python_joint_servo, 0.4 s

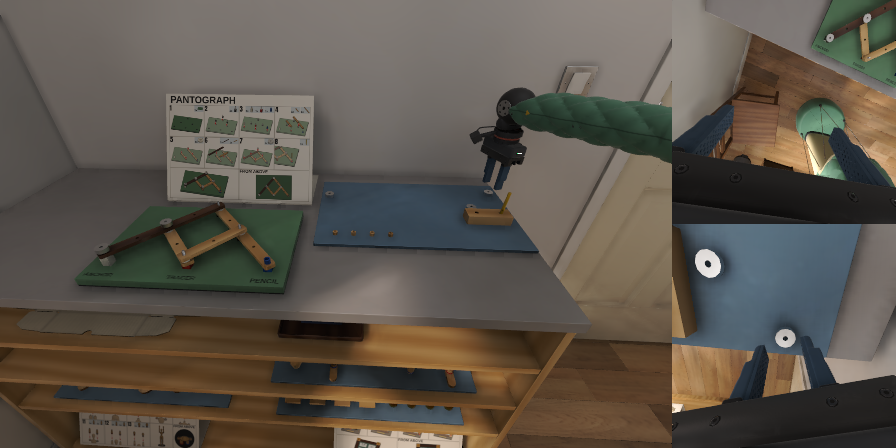R joints 102 54 -107 72 -81 86 -82, 905 -548 55, -1 0 -100, 99 16 -1, 38. L joints 169 68 -134 101 121 -116 30, 548 541 485, 0 0 -100, 0 -100 0, 110. Torso joints 538. Base. Head -6 34. Camera 149 -10 466, 82 -9 -57, -11 -99 0
right.servo_j([1.788, 0.943, -1.867, 1.265, -1.413, 1.493, -1.439])
right.gripper.move(0.038)
left.servo_j([2.949, 1.179, -2.334, 1.761, 2.115, -2.023, 0.519])
left.gripper.move(0.110)
torso.move(0.538)
base.move(0.000, 0.000, 0.000)
head.move(-0.112, 0.594)

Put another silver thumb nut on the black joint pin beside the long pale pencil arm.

right.servo_j([1.784, 0.944, -1.867, 1.267, -1.415, 1.488, -1.437])
